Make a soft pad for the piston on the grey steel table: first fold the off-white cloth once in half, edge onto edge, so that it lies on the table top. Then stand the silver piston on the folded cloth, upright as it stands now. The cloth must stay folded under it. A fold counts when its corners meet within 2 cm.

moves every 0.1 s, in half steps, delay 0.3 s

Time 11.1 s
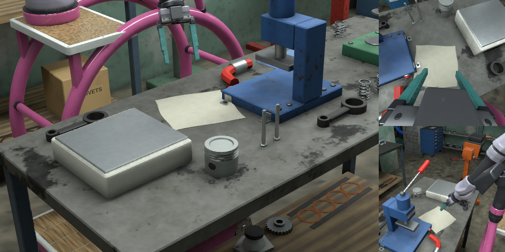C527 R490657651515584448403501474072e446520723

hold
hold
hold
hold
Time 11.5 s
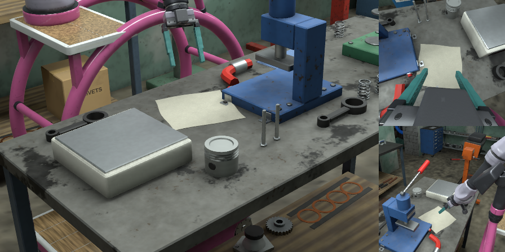C527 R492658652517583447404500470072e450522725

R500496502
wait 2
R502502498
R510520485
R517540472
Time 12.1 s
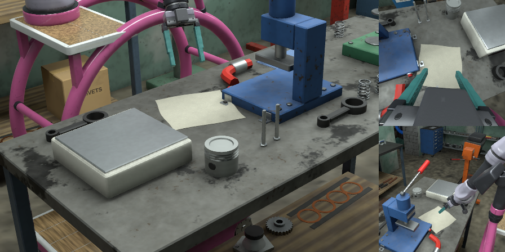C527 R492658653517583447405500470072e450522726

R522556462e535548453
R522562458e536554447
R520562464500498500500e528552447
R515556473
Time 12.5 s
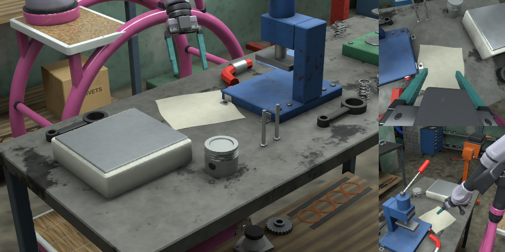C527 R495664648516583447404500471072e453526722

R512544485
R507534491
R502518496
hold
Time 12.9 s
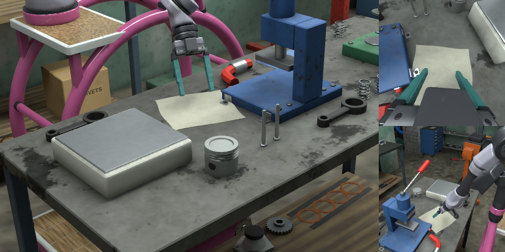C527 R498677641517583447405500470072e459537711

hold
hold
hold
R500510498504500500500
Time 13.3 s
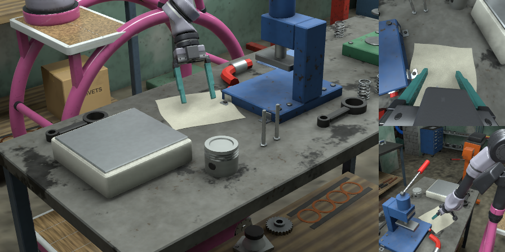C527 R499680640517583447405500470072e460540707

R499528494510498503500
R499532492512498505500
R500520496
R502508502
R498508502
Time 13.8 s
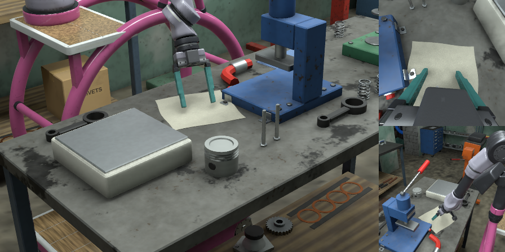C527 R499684639516586451405500469072e461542705

R498506502
hold
R504506504502500500490
R511506507502500500490
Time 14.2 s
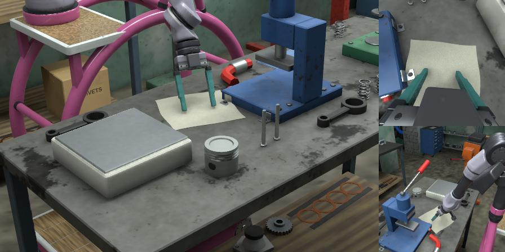C527 R499685639516586452405500469072e462544705

R519506510500500500490
R523506510500500500490
R521506510502500500490
R519506508502500500490
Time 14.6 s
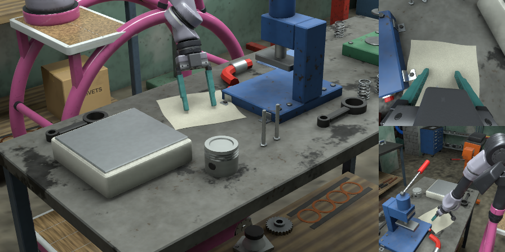C527 R501685639516587452405500469062e463544706

R517504508500498500490
R510504505500498500490
R506506505500500500490
R502506502500500500490
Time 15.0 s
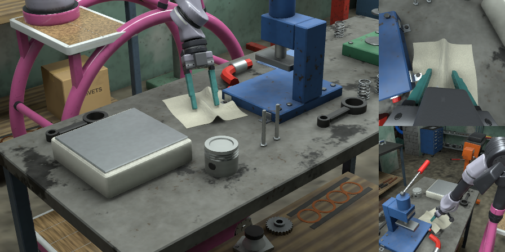C527 R504685641515587452405500469049e467547712

R502506502502500500490
R500504502502500500490
R500504502500500500490
R498504502500500500490
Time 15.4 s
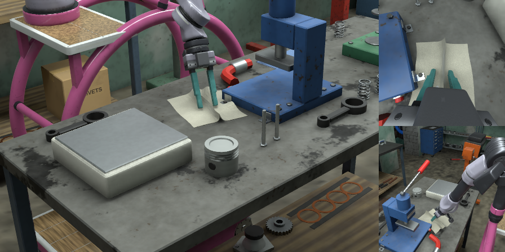C527 R505685641516586452405500469029e468547713

R498506502500500500490
R500506502500500502494
R500506502502500502495
hold
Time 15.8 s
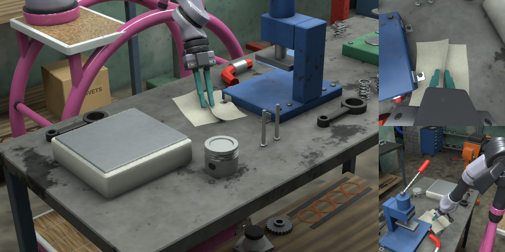C527 R505685641516586452405500469010e467547713

hold
R498504502500500500500
hold
R498506502
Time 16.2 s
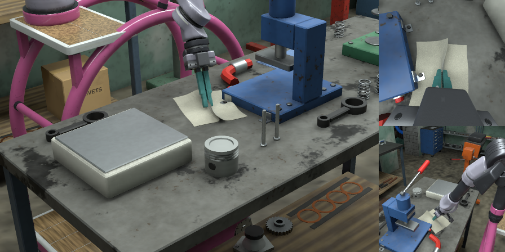C527 R505685641515587452405500469002e469548715

hold
hold
hold
hold
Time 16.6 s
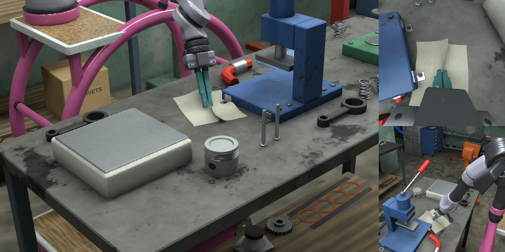C527 R505685641516586452405500469002e468547714

hold
R498504502
hold
hold
R498506502
hold
hold
hold
hold
R498504502
hold
hold
R498506502
hold
hold
hold
hold
hold
R498504502
hold
R498506502
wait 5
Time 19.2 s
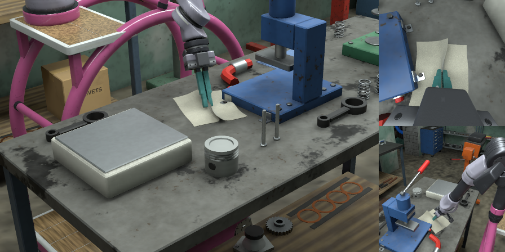C527 R505685641516586452405500469002e468547713

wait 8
R498502502
R498498502
R496494500e494494497
R494492497e489490489
R490492495e486490482
R490496495e488492483
R491496493
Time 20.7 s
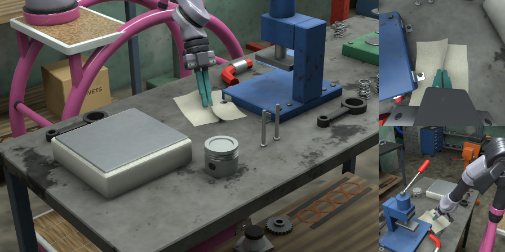C527 R505685641516587452405500469002e468547714

R493496493
R491496493
R489498493
R487498491
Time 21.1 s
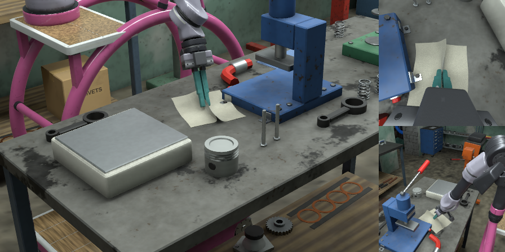C527 R503684640515587453405500469002e465545710

R483498488
R481500486
R500498502500500500500
R500498502498502502500
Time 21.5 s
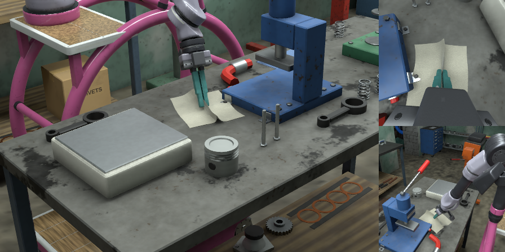C527 R502684639516587453405501468002e463544707

hold
R496500500
hold
hold
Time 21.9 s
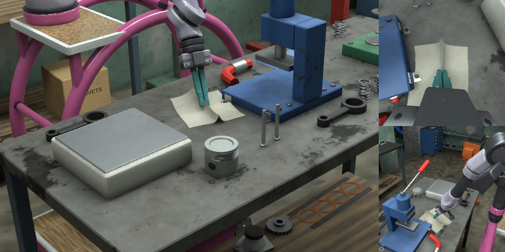C527 R503684639517587454405501468002e462544706

R494500499
R490500497
R488500495
R485498492
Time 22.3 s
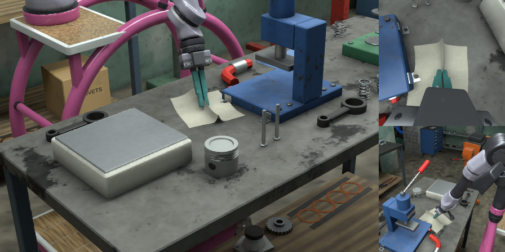C527 R503684639516587453405501468002e463544707

R481498490
R479500490
R475500487
R471500485
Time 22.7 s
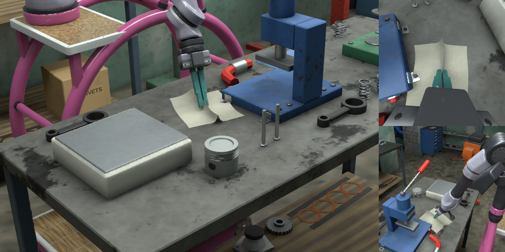C527 R502684639517587453405501468002e462544705

R469500485
R468500483
R500498500500500500490
hold
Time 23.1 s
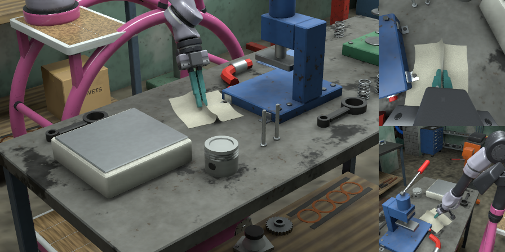C527 R501684639518587454406502467004e459543702

hold
hold
hold
R492498497
